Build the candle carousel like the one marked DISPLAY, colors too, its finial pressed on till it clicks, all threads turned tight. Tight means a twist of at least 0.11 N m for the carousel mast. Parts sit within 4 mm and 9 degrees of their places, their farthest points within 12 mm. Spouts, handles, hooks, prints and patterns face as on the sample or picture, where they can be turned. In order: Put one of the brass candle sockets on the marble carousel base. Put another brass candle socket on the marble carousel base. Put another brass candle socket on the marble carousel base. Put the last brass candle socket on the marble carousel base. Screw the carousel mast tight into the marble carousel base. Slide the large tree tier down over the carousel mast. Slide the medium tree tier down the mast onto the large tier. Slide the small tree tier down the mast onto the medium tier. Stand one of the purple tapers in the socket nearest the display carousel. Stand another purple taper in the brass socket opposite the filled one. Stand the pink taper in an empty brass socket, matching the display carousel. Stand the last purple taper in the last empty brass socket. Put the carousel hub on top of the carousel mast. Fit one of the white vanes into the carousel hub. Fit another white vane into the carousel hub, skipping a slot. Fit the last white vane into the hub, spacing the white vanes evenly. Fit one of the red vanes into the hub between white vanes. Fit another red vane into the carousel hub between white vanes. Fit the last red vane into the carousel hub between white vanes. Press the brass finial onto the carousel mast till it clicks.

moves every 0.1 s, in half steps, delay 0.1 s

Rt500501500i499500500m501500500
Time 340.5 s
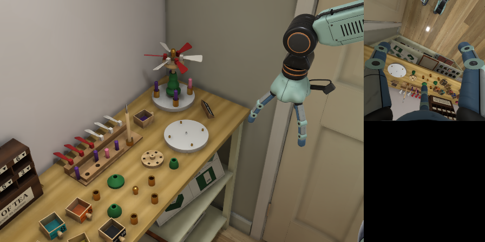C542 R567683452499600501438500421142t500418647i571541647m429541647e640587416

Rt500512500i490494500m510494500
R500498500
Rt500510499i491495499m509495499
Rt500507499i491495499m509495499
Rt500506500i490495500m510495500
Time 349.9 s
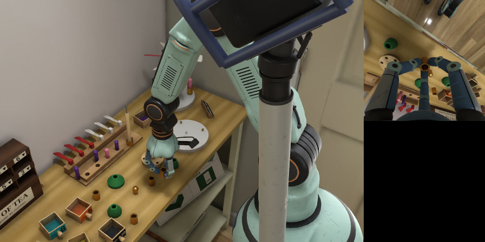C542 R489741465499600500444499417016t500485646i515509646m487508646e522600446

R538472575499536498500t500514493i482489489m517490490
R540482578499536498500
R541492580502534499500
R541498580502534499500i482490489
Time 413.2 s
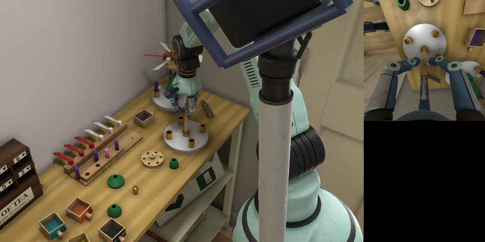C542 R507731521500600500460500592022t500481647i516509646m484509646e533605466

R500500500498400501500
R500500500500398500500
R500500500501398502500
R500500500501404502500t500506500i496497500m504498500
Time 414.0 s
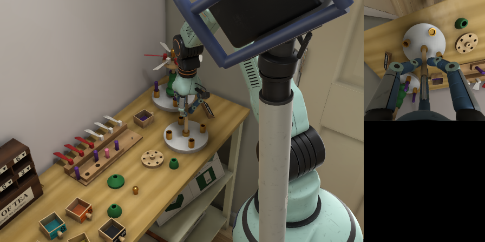C542 R507731521500600500402500480013t500487647i513507647m487508646e533605466

Rt500500499i495497500m504497500
R500502500500504500500t500505498i497498498m503498498
R500502500500524500500t500510496i493496495m507496495
R500500500500550500500t500513494i488494492m511494493
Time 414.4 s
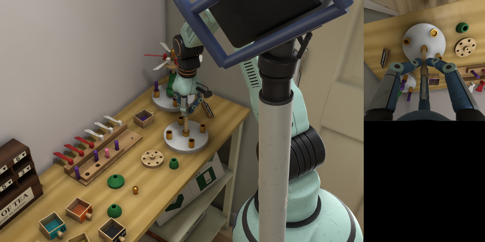C542 R507731521500600500403500475009t500487647i510505648m489506647e533605466

R500500500499574498500i488493492m511493493
R500500500499590498500
R500500500500582500500t500511495m511492493
R500500500500562500500
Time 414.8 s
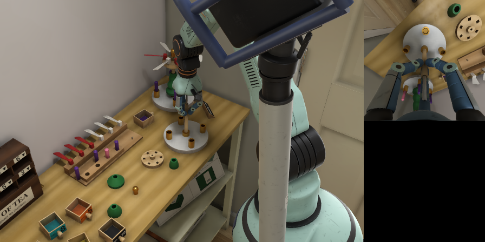C542 R507731521500600500403500526007t500489647i510505646m490507646e533605466

R500500500500534500500
Ri486495493m509490494
hold
hold
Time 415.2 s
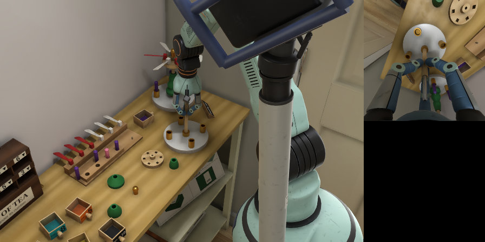C542 R507731521500600500415500553007t500489647i511504646m491508646e533605466

R499500498500538500500
R497500499500572500500m508489494
R498500501500554500500
Ri485497493m507488494
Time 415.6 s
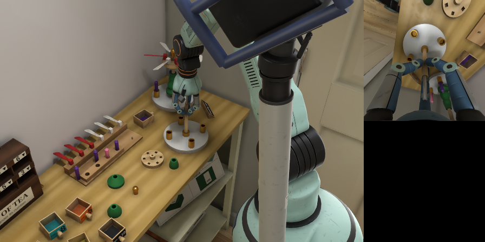C542 R507731521500600500432500574007t500490647i511504646m491508646e533605466

hold
hold
R499500498500524500500i484499492m506487494
R499500498502552499500
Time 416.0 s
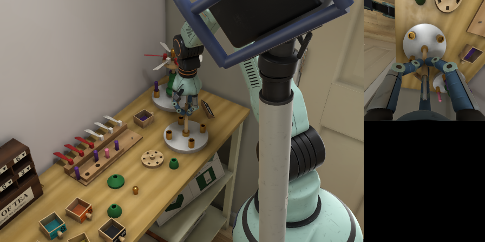C542 R507731521500600500439500579007t500489647i511504646m491508646e533605466

R500500500501576497500
R500500500499590498500
R498500501500582500500t501510495i483500492m505485494
R500500500500564500500
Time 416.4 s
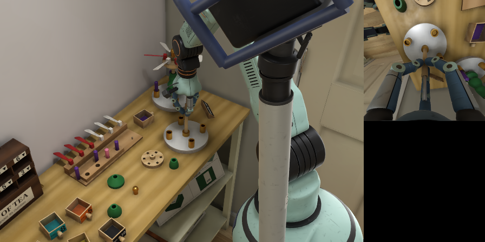C542 R507731520501600500486500599007t500490647i511503646m492509646e533605466

R500500500500536500500t501510495i483503493
hold
hold
hold
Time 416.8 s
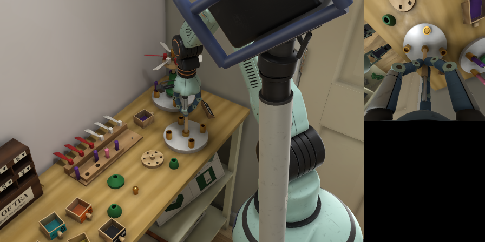C542 R507731520500600500516500599007t500490647i511501646m493510646e533605467

hold
Rt501510495
R503498501t501510495
Rt501510495
Rt501510495
Rt501510495
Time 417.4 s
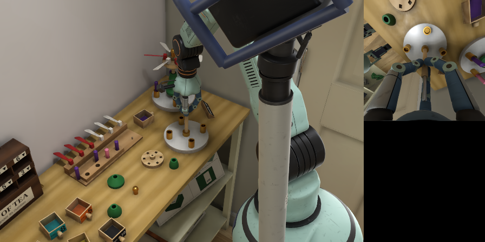C542 R507731520500600500515500599008t500490647i512501646m493511646e533605466

Rt502510495
Rt501505497i493500497m504494497
R500500500t500500499i499500500m501500500
Rt500498500i502501500m498501500
Rt500496500i503503500m495501500
Rt500492500i505506500m492501500
Ri504507501m491499501
Rt500496500i502505501m495498501
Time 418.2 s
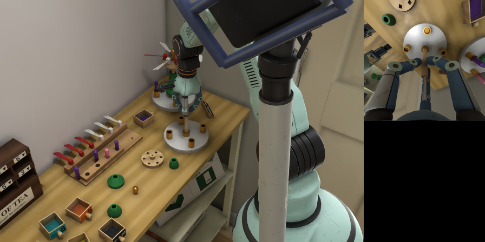C542 R507731521500600500516500599018t500483647i516505646m488512646e533605467

Ri500503500
Rm500498500
Rt500501500
R502500499500476500500t500505500i496498500m503497500
R502500499501434502500t500505500m504497500
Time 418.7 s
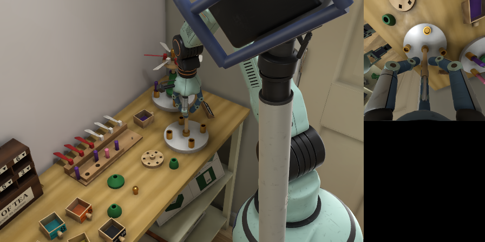C542 R507731521500600500516500599021t500481647i516509646m484510646e533605467

R502500499501430502500t500505500i496498500
R502500499500462500500t500505500i496498500m504497500
Rt500505500i496498500m504498500
Rt500505500i500501500m504498500
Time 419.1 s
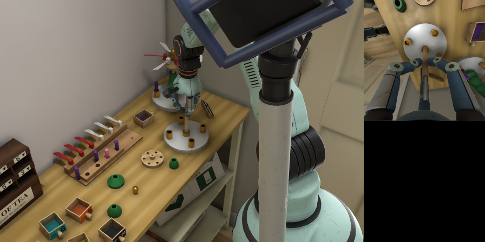C542 R507731520500600500477500597011t500487647i513507647m488507647e533605466

Rt500506497i492496496m508496496
Rt500518489i476486483m523487483
R500502500500504500500t500523484i469482475m529483475
R500500500500512500500i470483476
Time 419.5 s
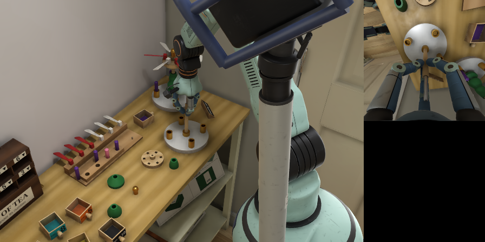C542 R507731520500600500477500597006t500491646i511506646m490505646e533605466

R500500500500516500500m528484477
R500500500500518500500t500521486
R500500500500520500500
R500500500500518500500
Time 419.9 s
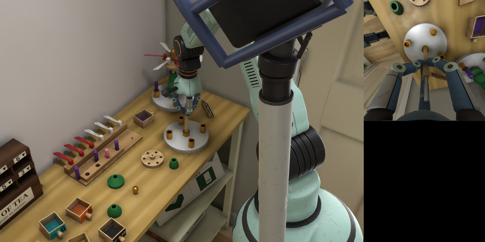C542 R507731520500600500489500599005t500492646i512505646m491506646e533605466

R500502500500518500500
R500502500500518500500i469486477
R500500500500518500500t500522485i467486475m528481476
R498502501499518498500t500525482i464485470m530479471
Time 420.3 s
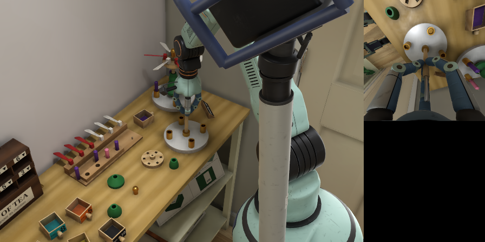C542 R508731520500600500502500600005t500492646i512504646m492507646e533605466

R499502503499520498500t500527479i461483465m533478467
R499500503500520500500t500528478i459483463m534477465
R498500501500518500500
R498500501500518500500i458485463m533476466
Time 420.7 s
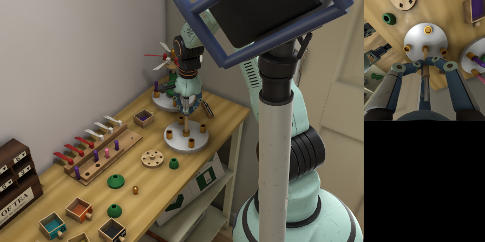C542 R508731520500600500517500599005t500492645i513502646m493507645e533605467

R499500503500518500500
R499500503500518500500
R499500503502518499500t501528479i457487463m532475466
R499500503502518499500
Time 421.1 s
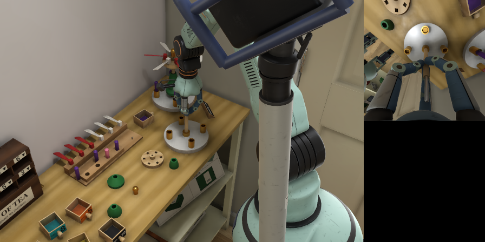C542 R508731520500600500530500595005t500493645i513501646m494508645e533605467

R499500503500518500500t501528479i456489462m531474465
R499500503500520500500
R499500503500520500500t501527480i456490463m530472466
R499500503500518500500t501527479i456491463m529472466
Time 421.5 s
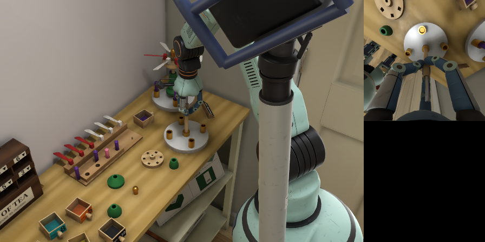C542 R508731520500600500543500590005t500493645i514501646m495509645e533605466

R500500504500518500500t502527479m529471465
R499500503500518500500t502527479i455492462
R499500503500520500500t502527479m528470465
R499500503500520500500t502527480i454493462
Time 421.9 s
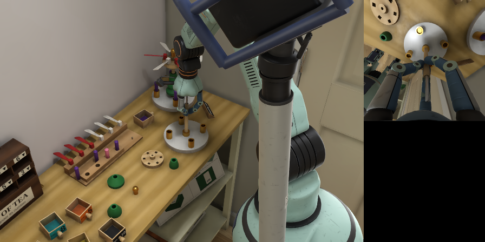C542 R508731520500600500555500584005t500493645i514500646m495509645e533605466

R499500503500518500500t502527480i453494462m527469465
R499500503500518500500t502526480
R500502504499520498500t503526480i453495461
R500502504499520498500t503526480i452496461m527468464
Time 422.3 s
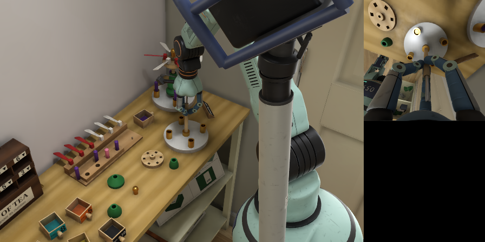C542 R507731520500600500566500575005t500493644i514500645m496509645e533605466

R501500502500518500500t503526480m526467464
R501500502502518499500t503526481i452498461m526466464
R502500503500516500500t503526481
R500500504500508500500t504526480i451499460m525465463
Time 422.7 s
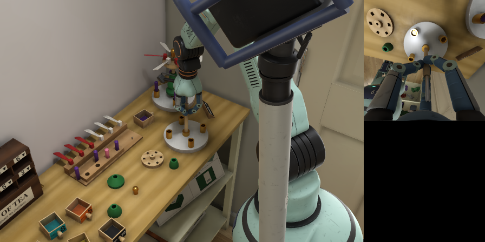C542 R507732520500600500575500566005t500493644i514498645m497509644e533605466

Rt504526481
R501500502t504526481i451500461m524464464
Rt504526480
Rt502514491i466494477m518478481
Rt500500501i499500500m501500500
Rt500498500i502501500m498501500
